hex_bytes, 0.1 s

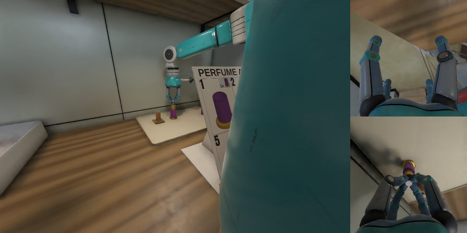R -10 162 595, 0 100 0, -69 0 -72, 9, tips 0 -11 123, 11 0 123, 0 12 123, -11 0 123. L -276 98 -52, 0 100 0, 51 0 86, 126, tips 0 73 123, 73 0 123, 0 -73 123, -73 0 123. Base. Head -60 23. Camera 263, 0 39 92, 100 0 0

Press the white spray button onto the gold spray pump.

7FF7FC8207F7805801FFF800800800800800800800800800800800800800800800800800800000800800800800800800800800800800800800800800800800800
